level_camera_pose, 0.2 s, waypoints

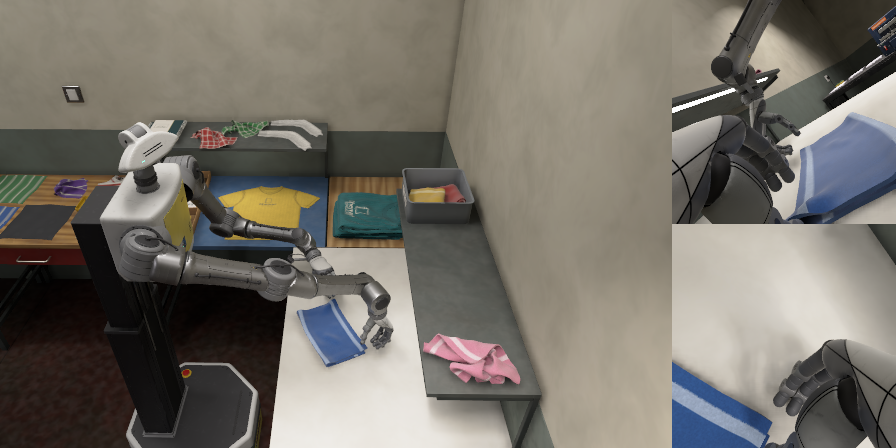R 118 1436 1205, -45 87 -21, 78 50 37, 36, tips 14 25 134, 24 77 136, 6 77 135, -11 77 131. L -31 1435 1439, 30 82 -49, -43 57 70, 36, tips 14 -24 134, 24 -77 136, 6 -77 135, -11 -77 131. Base. Camera 1485, 0 61 80, 100 0 0
R530859551455587479578550537036t500500500i500500500m500500500r500500500 L492859610530582451457557570036t500500500i500500500m500500500r500500500 B500500500

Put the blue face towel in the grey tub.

R529857549456587479579548537045t499494500i500506500m500506500r500506500 L492858610529582451457557570045t499505500i500495500m500495500r500494500
